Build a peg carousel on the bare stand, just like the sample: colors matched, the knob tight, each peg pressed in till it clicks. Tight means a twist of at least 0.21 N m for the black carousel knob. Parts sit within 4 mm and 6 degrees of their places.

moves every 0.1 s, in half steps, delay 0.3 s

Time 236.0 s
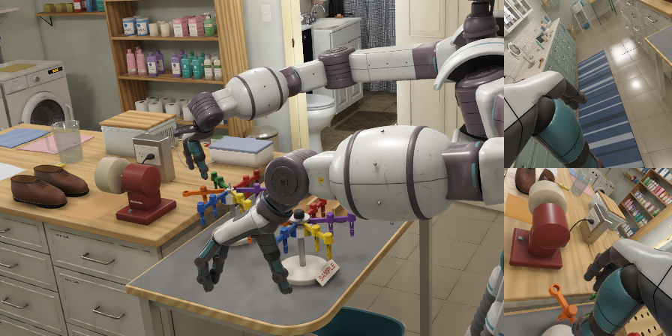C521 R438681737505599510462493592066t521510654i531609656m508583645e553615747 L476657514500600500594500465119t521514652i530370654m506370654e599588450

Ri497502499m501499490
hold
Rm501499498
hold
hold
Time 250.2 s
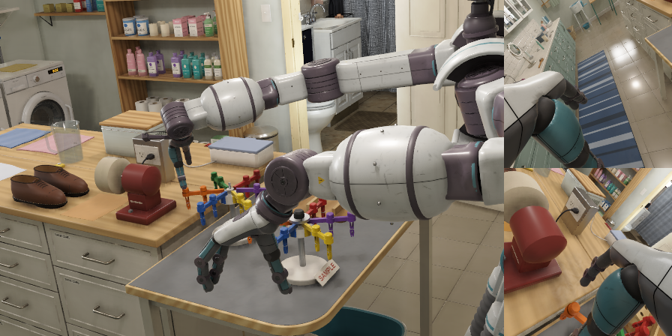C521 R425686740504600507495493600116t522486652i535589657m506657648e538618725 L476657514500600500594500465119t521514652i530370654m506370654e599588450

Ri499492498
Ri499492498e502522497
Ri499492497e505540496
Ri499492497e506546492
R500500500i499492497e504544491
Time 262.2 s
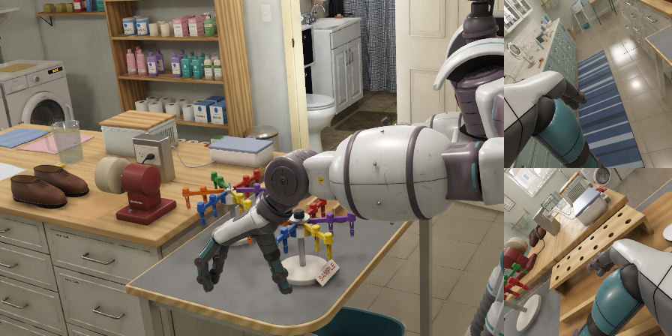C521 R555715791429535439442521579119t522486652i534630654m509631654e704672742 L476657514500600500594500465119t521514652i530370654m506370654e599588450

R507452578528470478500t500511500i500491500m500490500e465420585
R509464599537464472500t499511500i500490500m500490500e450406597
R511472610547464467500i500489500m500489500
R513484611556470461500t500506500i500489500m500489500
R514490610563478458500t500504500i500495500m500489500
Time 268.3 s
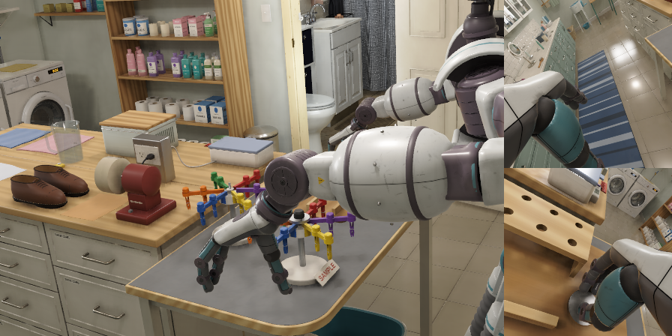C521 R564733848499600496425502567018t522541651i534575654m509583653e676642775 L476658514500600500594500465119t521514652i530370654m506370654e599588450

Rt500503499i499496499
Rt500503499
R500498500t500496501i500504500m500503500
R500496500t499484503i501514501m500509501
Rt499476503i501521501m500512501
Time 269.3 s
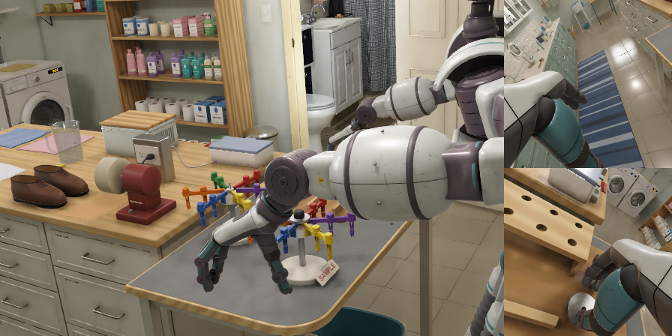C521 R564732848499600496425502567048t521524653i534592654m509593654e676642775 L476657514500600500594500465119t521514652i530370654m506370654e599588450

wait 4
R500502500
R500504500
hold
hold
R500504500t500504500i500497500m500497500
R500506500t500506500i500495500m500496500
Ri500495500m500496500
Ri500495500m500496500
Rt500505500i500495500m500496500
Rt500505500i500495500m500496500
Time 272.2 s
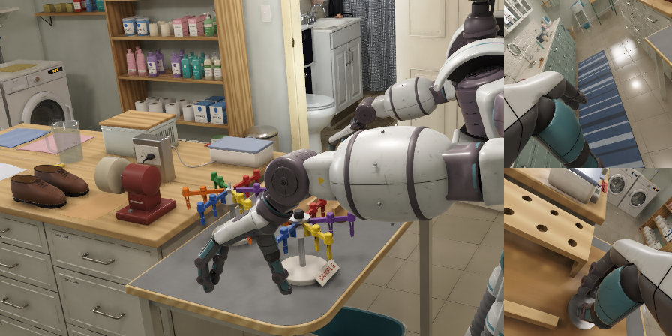C521 R564732848499600496425502567014t521539653i534568655m509578655e676642776 L476657514500600500594500465119t521514652i530370654m506370654e599588450

Rt500507499i500501500
Rt500499499i500506500m500496499
R500506500t500494499i500509501m500499500
Rt500488499i500511500m500503499
Rt500484499i500511500m500509499
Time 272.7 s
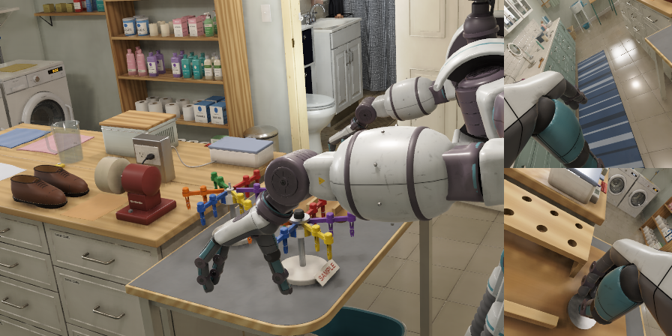C521 R564732848499600496425502567009t521544654i533569654m509578655e676642776 L476657514500600500594500465119t521514652i530370654m506370654e599588450

R502502501t500480500i500511500m500511500
Rt500479499i500511500m500511500
Rt500481499i500510500m500510500
Rt500495500m500506500
Rt500504501
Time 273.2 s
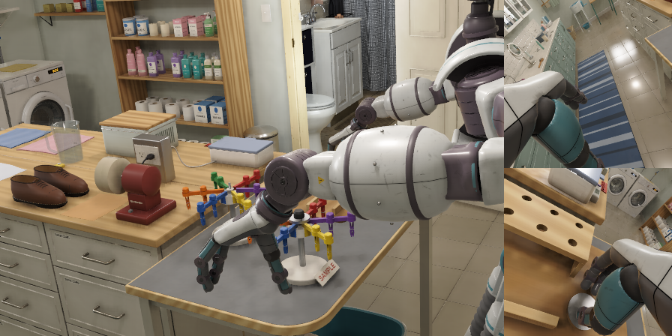C521 R564733848499600496425502567035t521529652i533584654m509585654e676642775 L476657514500600500594500465119t521514652i530370654m506370654e599588450

Rt500508502
hold
hold
hold
R500502500
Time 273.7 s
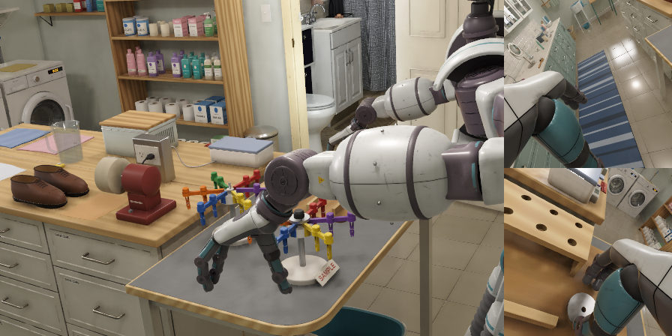C521 R564733848499600496425502567054t521519653i533594654m509594654e676642775 L476657514500600500594500465119t521514652i530370654m506370654e599588450

R500504500
hold
hold
hold
hold
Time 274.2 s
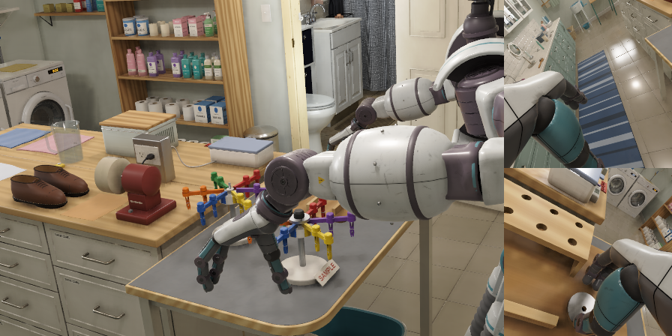C521 R564733848499600496425502567052t521521654i533594654m509594654e676642775 L476657514500600500594500465119t521514652i530370654m506370654e599588450

R500504500t500501499
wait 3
R500504500t500500501i500497500m500497500
Ri500495500m500496500
Rm500496500
Ri500495500m500496500
Rt500499500i500495500m500496500
Rm500496500
Ri500495500m500496500
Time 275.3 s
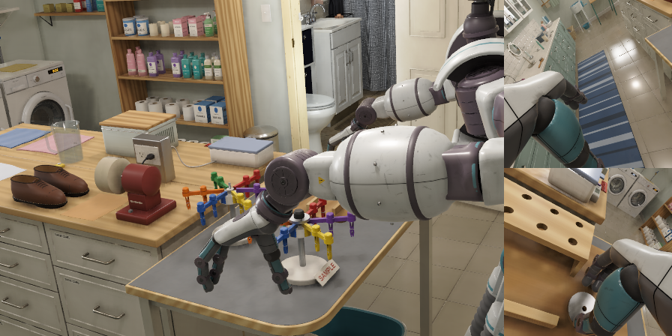C521 R564733848499600496425502567048t521521653i533590654m509590654e676642775 L476657514500600500594500465119t521514652i530370654m506370654e599588450

Ri500495500m500496500
Ri500495500m500496500
Ri500495500m500496500
Ri500495500m500496500
Ri500495500m500496500
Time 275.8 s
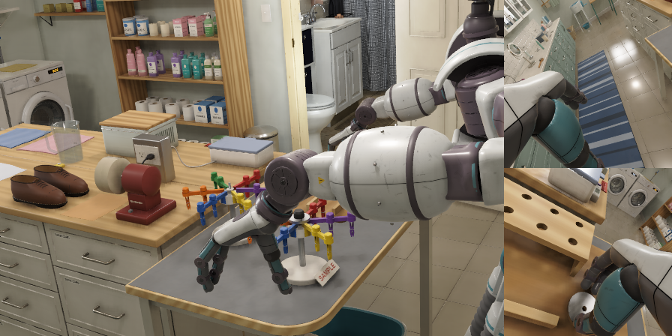C521 R564733848499600496425502567042t521521653i533582655m509584654e676642775 L476657514500600500594500465119t521514652i530370654m506370654e599588450

Ri500495500m500496500
Ri500495500m500501500
Ri500495500
Rt500508499i500499499m500498499
Rt501511499i500498499m500495499
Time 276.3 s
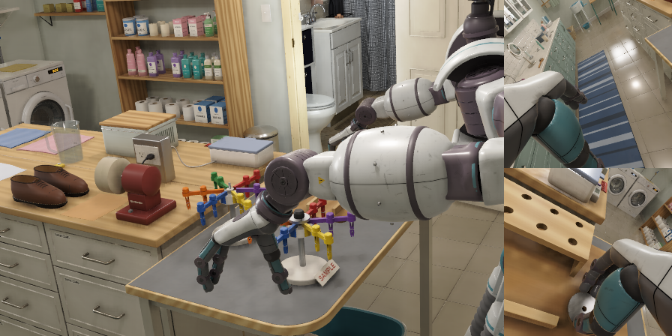C521 R564733848499600496425502567036t521521653i533575655m509579654e676642775 L476657514500600500594500465119t521514652i530370654m506370654e599588450

Rt501512499i499497499
R500506500t501512499
hold
Rt501513498i500498499m499495499
hold
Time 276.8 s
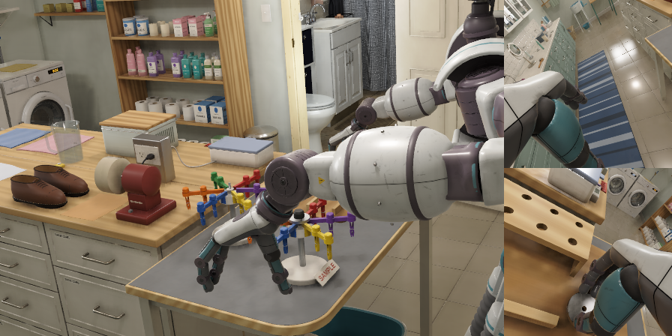C521 R564733848499600496425502567033t521522653i534572654m509578654e676642775 L476657514500600500594500465119t521514652i530370654m506370654e599588450

Rt501514498
R500506500t501511498i500504500m500500499
R500504500t500504499i501514501m500509500
Rt500500499i501516501m500515501
Rt500497500i501521501m500514501
Rt500496501i500513500
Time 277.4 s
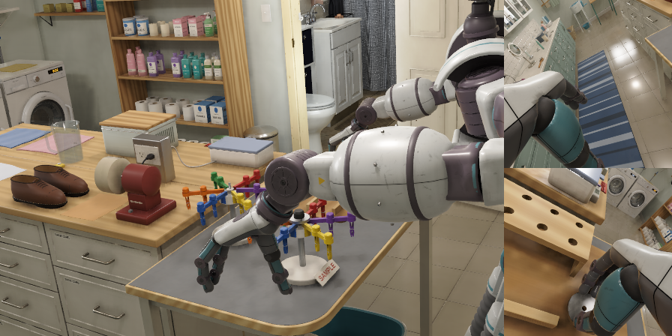C521 R564733848499600496425502567032t522523653i533572654m509579654e676642775 L476657514500600500594500465119t521514652i530370654m506370654e599588450

Rt500496501
Ri499501500
Rt500497500
Rm500499500
hold
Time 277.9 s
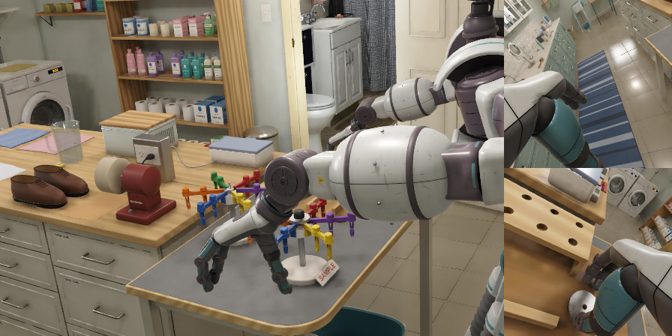C521 R564733848499600496425502567052t521522653i534595655m509595655e676642775 L476657514500600500594500465119t521514652i530370654m506370654e599588450

hold
hold
hold
R502506501
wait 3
R500500500t499495501i500504500m500504500
R500496500t499492500i500506500m500506500
R504494498t499491500
R507492497t500495500
R508494496t500501500
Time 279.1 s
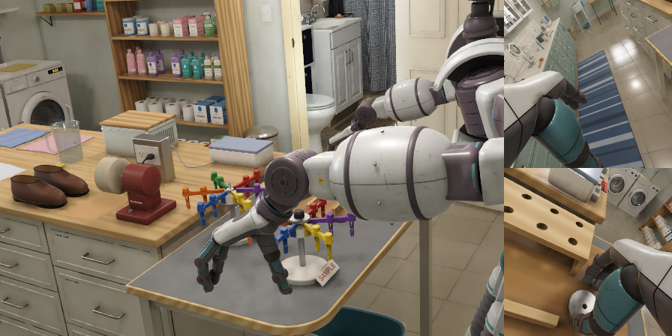C521 R564733848499600496425502567054t522520653i533595655m509595655e676642775 L476657514500600500594500465119t521514652i530370654m506370654e599588450

R508498496t501503500
hold
hold
hold
R500502500
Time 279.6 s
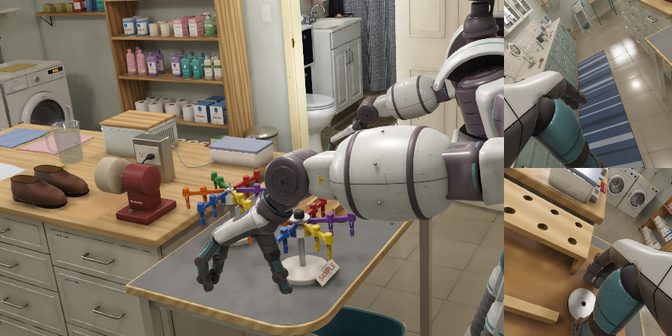C521 R566732847499600496425502567065t521514653i533600655m509600655e678640776 L476657514500600500594500465119t521514652i530370654m506370654e599588450

R500502500
R500506500
R500508500
R500510500498500499500
R500508500
R500508500
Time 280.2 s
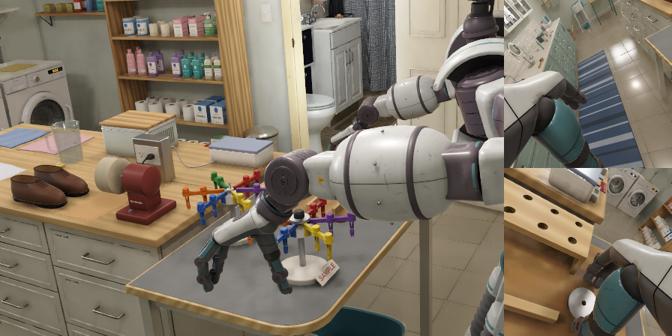C521 R566732847499600496425502567064t521515653i533600655m509600655e678640776 L476657514500600500594500465119t521514652i530370654m506370654e599588450

R500510500m500501500
R500500500 L500500500
hold
hold
hold
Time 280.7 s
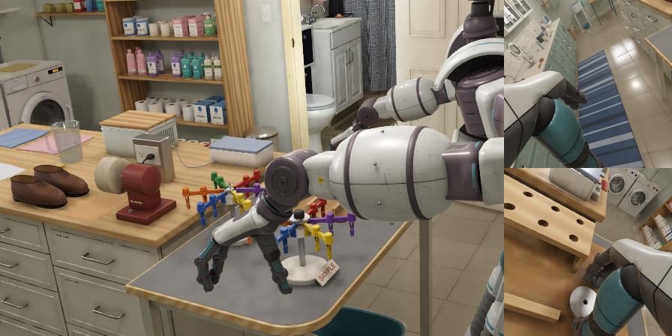C521 R565734847499600496425502567064t521515653i533600655m509599654e677642775 L476657514500600500594500465119t521514652i530370654m506370654e599588450

hold
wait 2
R500500500t500504500i500496500m500496500
R500498500t500507500i500493500m500493500
Rt500510500i500490500m500490500
Rt500511500i500489500m500489500
